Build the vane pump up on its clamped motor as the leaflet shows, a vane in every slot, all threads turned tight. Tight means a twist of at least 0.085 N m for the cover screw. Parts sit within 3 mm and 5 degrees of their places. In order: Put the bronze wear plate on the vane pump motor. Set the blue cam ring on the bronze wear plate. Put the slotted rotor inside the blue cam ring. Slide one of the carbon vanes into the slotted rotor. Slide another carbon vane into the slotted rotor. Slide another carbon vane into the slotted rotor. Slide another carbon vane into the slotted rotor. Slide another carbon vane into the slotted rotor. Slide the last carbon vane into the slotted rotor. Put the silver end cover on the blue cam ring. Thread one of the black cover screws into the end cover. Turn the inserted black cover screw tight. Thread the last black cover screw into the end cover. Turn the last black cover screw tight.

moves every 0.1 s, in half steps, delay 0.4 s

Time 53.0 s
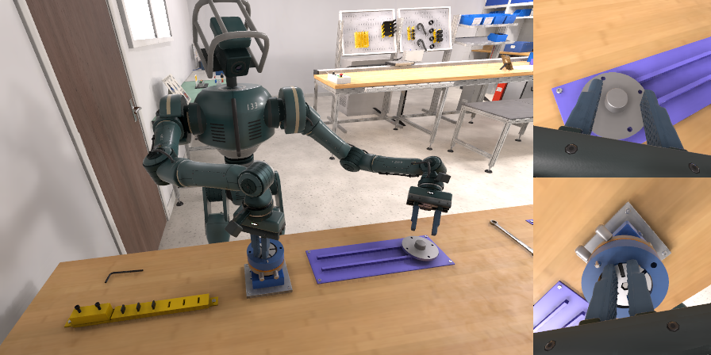C529 R491622374500600500407500538012e426576412 L607632399462557427412500547042e583618497

R488468496500494500500
R460464490500490500500
R431472484500486500500
R413486479500482500500
R407502476500482500503
R405514477502482499500
R402520477501480502500
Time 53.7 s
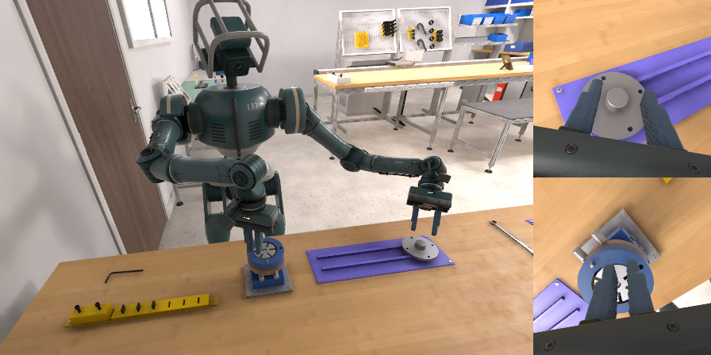C529 R485616372500600500405500533012e423574411 L607632399462557427412500547042e583618497

R402526477501480502500
R407530476500482500500
R407534476500482500500
R410536477500482500500
R412542477500482500500
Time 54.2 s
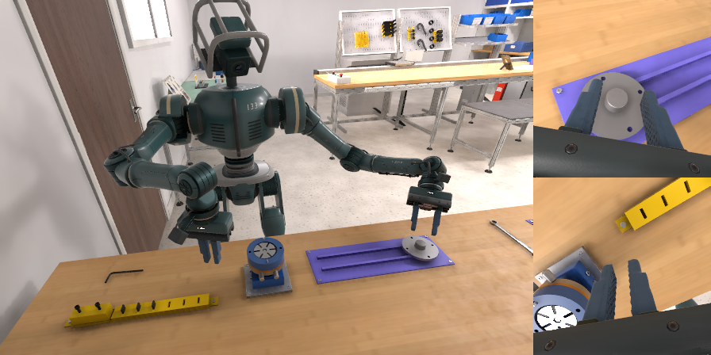C529 R460618366500600500401500515015e402575410 L607632399462557427412500547042e583618497

R414546481501482502500
R423552483501482502500
R438552485500484500500
R460546490498488501500
R481534496498492501500
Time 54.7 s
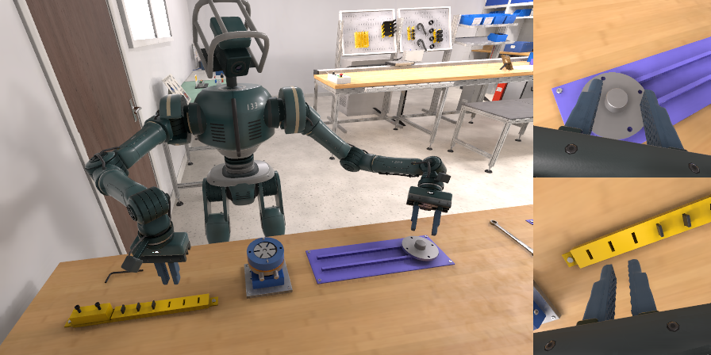C529 R436628359500600500400500498015e386579414 L607632399462557427412500547042e583618497

R494518499
R499506498
R502500499
hold
hold
